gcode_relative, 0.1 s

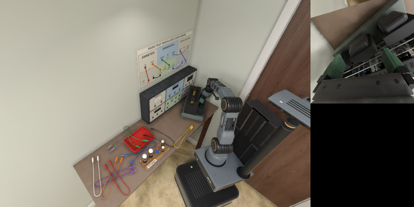R -59 -430 154, 5 -10 -99, 91 41 0, 94. Base. Camera 688 397 1039, -23 -69 -68, -95 31 1

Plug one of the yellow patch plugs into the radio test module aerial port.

G91 G1 X-0.2 Y0.1 Z13.5
M100 (base) 0.1 0.0 0.0
